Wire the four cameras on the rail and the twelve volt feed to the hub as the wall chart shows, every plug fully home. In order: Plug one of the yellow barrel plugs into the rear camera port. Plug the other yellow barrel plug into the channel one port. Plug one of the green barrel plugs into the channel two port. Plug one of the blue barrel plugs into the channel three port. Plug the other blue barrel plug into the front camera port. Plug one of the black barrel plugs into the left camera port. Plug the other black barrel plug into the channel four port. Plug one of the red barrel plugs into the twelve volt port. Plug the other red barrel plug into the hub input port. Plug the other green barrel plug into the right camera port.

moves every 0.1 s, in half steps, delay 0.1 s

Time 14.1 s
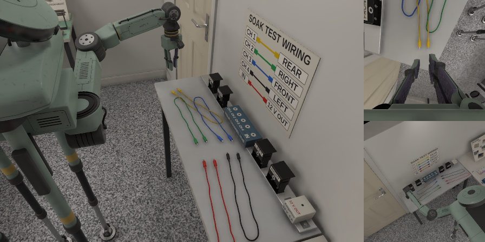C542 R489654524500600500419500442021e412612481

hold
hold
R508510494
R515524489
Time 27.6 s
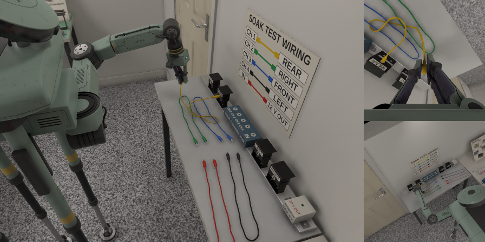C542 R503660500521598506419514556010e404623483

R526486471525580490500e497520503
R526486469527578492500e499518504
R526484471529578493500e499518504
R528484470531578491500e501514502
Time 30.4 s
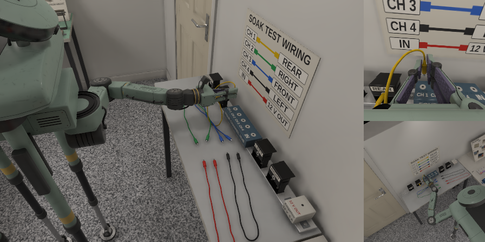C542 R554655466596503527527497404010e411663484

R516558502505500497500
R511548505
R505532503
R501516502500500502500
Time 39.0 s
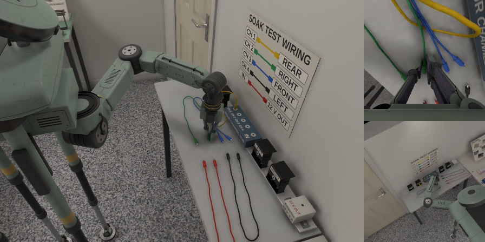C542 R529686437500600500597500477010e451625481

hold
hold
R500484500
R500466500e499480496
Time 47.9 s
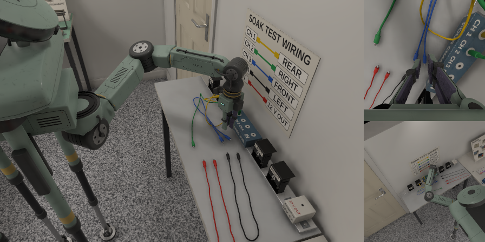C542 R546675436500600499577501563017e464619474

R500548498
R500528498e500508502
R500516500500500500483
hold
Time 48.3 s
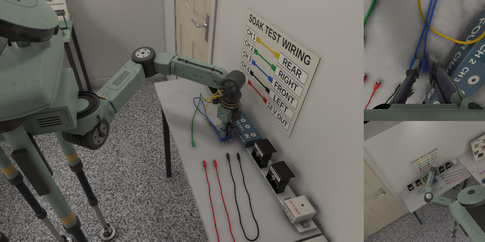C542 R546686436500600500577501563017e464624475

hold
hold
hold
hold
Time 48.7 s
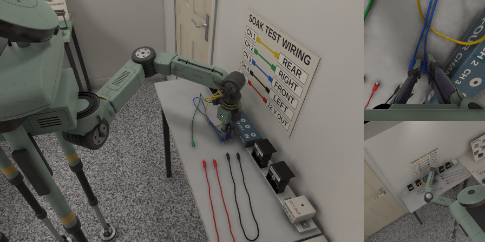C542 R546686436500600499577501563011e464624475

hold
hold
hold
hold
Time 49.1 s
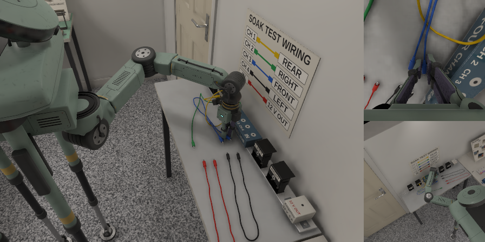C542 R546686436500600499577501563010e464624475

R500486500
R500466500
R500438502500500498500
R500418502500504498500e494458492
R501412502504514493500e487454493
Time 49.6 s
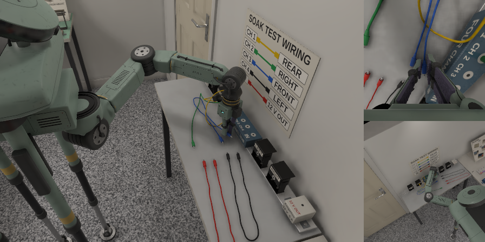C542 R546680436500600500577500563010e464622475

R503416503506528485500e478462499
R505438505513546474500e462480511
R508448508518560468500e452490519
R508456510523566465500e447496522
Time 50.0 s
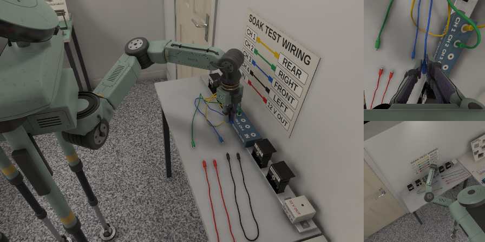C542 R547663437511599503587488547010e459614475

R508456510530568464500e443500523
R508458510536566464500e443502521
R508462510539562467500e446504519
R512470511544558466500e446506517
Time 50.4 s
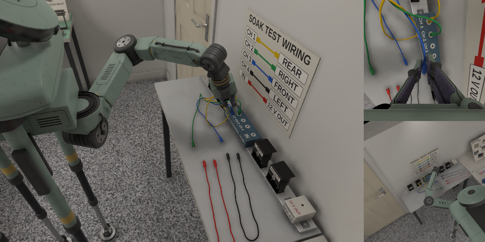C542 R548654439540591512592460497010e448614479

R514478510547554462500
R518492511551548459500
R519502513556544456500
R521506514561538455500
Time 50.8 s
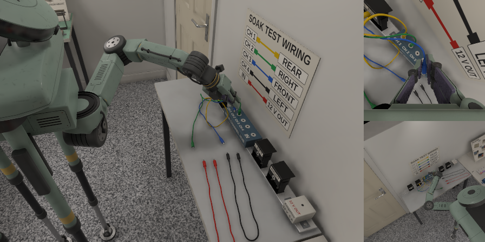C542 R551649442567572519569449449010e437616482

R520506511565532456500
R520506511567526457500
R520508511566522459500
R520510511566516461500
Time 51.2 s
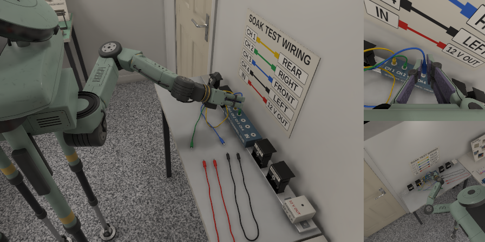C542 R555650444589538526540465415010e431624485

R518516509560510466500
R517530506546504474500
R517544506529502483500
R515554506513500491500
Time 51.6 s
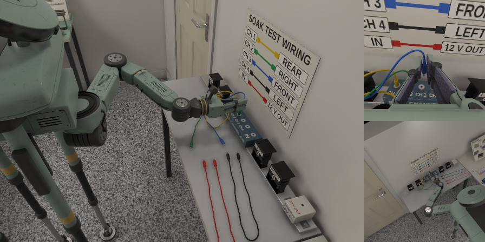C542 R559654446596505527527495404010e431638487

R513560505505500497500
R511548505
R508532502
hold
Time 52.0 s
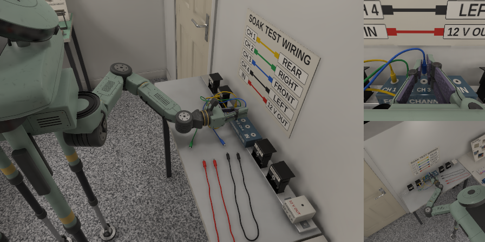C542 R562665447596500527527500404010e434648487

R500504500
hold
hold
hold
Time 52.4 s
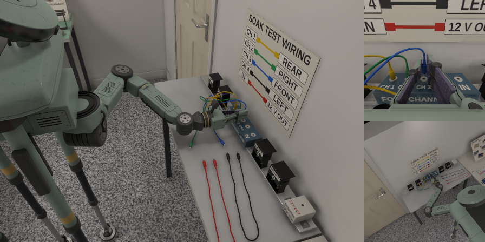C542 R562667447596500527527500404010e434650486

hold
R500504500
R500508500
R500512502
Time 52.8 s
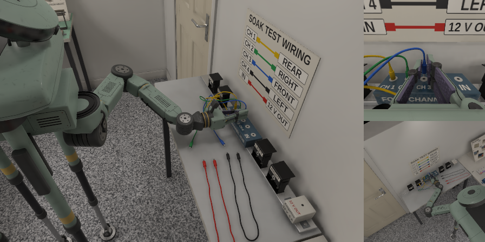C542 R562667447596500527527500404010e434650486

R500514502
R500516502
R500516500
R502520500500500502500
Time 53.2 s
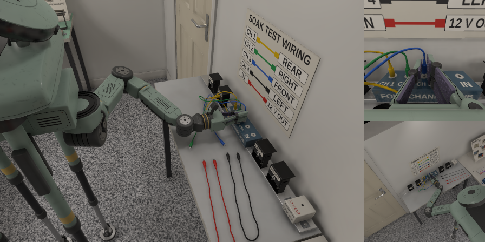C542 R562669447596500527527500404010e434652486

R502524500
R502524500
R501526502497500505500
hold
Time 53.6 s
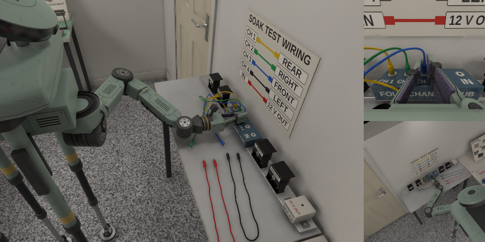C542 R562672447596499527527500404010e434654486

hold
R502510500499500504500
R500502500500500502512
hold
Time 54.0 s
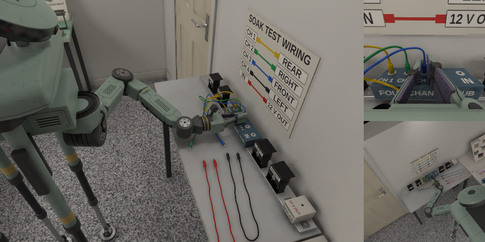C542 R562672447596499527527500404010e434654486

R500498500
hold
hold
Re492522498
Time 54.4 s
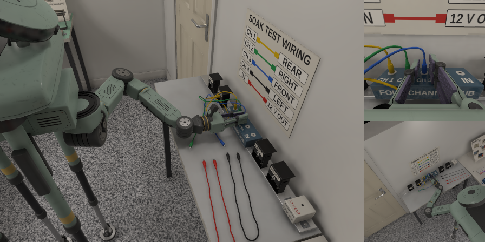C542 R562672447596500527527500404022e434654486

Re483548496
Re480566491
Re481568487
Re481566485
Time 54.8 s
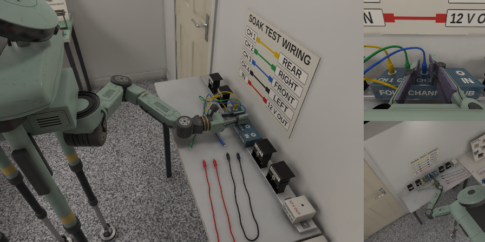C542 R562672447596500527527500404022e431661485

R494500499e479556486
R484500496e476540490
R467490492499500506500e473504501
R452476488496500516500
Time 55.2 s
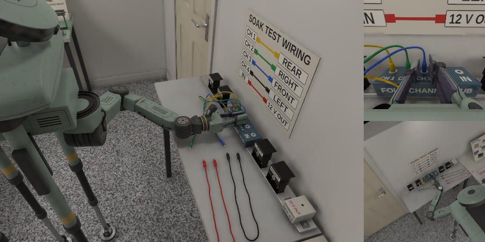C542 R560672447596500527527500404022e427673482

R450458487493500527500
R453444488490500541500
R459436490486500548500
R462434486481498551500
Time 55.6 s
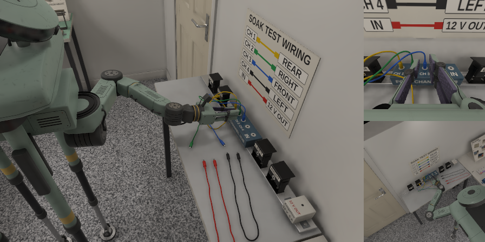C542 R550663444594523526527500404022e424655487

R467436485475494551500e510358492
R476454480462486546500e532414487
R486474474449474539500
R495490472442462535500
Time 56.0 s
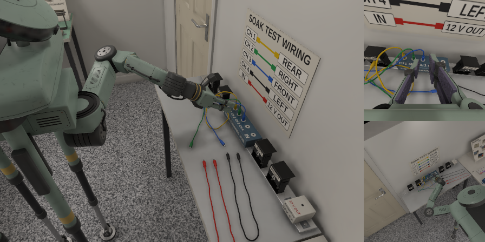C542 R543652441579558522535488407022e426628486

R501500473440452532500
R503504472440444532500
R503506472447442532500e574474477
R501506471450438533500e568470474
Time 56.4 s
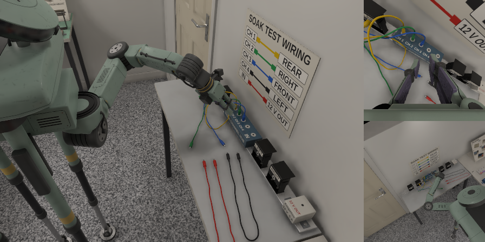C542 R543652435556581516568465436022e440623483

R501506473456436534500
R501506471462432536500
R503506472468430537500
R501504471472432536500e563476462
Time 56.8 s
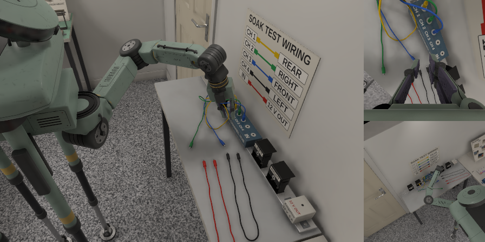C542 R543653429528596508595473485022e455618478

R500504475479434536500e557478463
R501502480486446530500e543484469
R501502486493462521500e533492477
R500500494497480512500e515498489
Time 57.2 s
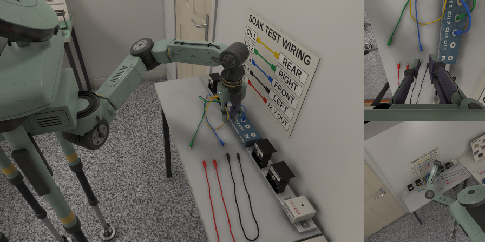C542 R544653424503600501596497529022e467614471

hold
hold
R497512503498500500500
R494526509498496500500
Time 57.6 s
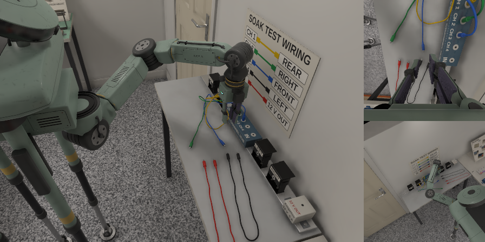C542 R544653424500600500594500534022e469613469

R489550518498492500500e481520520
R486566521500490500500
R486584523500490500500
R489586518500492500500e482542522
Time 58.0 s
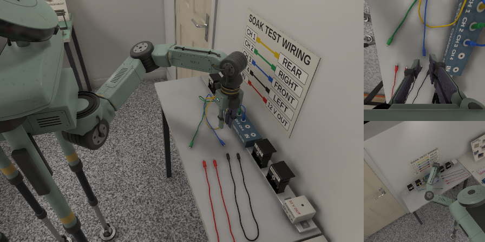C542 R541664427500600500592500539022e465618473

R493588513500494500500e487540517
R497574505e493530511
R498558501
R498544500
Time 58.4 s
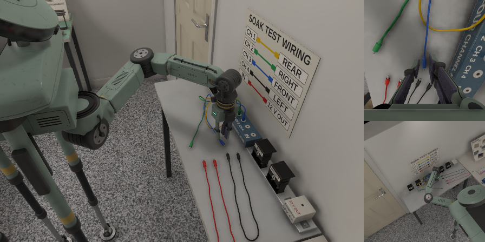C542 R540681429500600500590500543022e463626476

R500526500
R500514500
hold
R500502500
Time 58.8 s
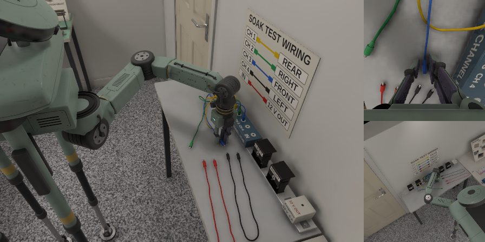C542 R540686429500600500590500543022e463629477

R500500500500500500478
hold
hold
hold
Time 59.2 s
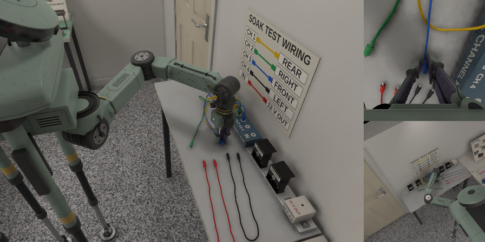C542 R540687429500600500590500543013e463629477

hold
hold
hold
hold
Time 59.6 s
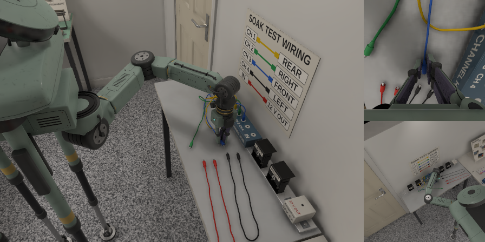C542 R540687429500600500590500543010e463629477

hold
hold
R500484500
R500462500
